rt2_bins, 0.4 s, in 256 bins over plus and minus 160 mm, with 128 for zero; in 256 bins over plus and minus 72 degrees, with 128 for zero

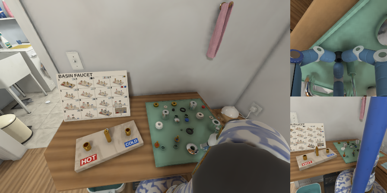R 240 -229 16, 19 -16 -97, 96 26 14, 13, tips 0 -15 132, 13 7 133, -13 7 133. Base. Camera 25 139 570, 77 -11 -62, -14 -99 0

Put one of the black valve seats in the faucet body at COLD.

0 127 128 129 128 128 128 255 128 128 128 128 128 128 128 128 128 128 128 128
